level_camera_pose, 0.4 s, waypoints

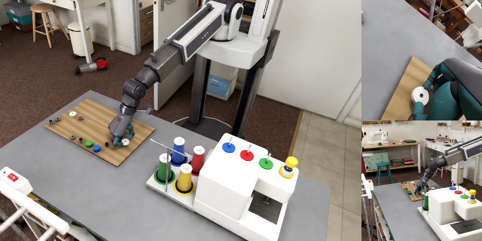R -182 766 735, 8 99 10, -61 13 -78, 8, tips 18 27 105, 18 68 105, 7 33 77, -8 30 70, -17 31 62. Base. Camera 798, 4 65 76, 100 -6 0
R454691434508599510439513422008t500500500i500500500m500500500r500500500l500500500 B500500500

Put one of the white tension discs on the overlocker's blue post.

R460684431507599510444513418000t500503499i500498499r500500499l501500500
